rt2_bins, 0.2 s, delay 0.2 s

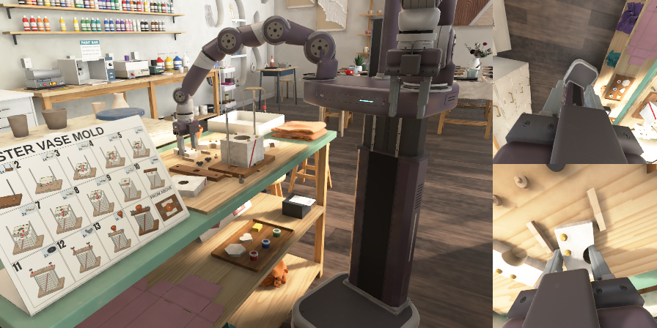R 401 -560 889, -1 1 -100, 100 8 -1, 51. L 340 288 1156, -1 -1 -100, 35 -94 0, 42. Base. Camera 1047 649 1307, -58 -74 -34, -78 62 -3

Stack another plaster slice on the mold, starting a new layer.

0 128 128 128 128 128 128 166 128 128 128 128 128 128 141 128 128 128
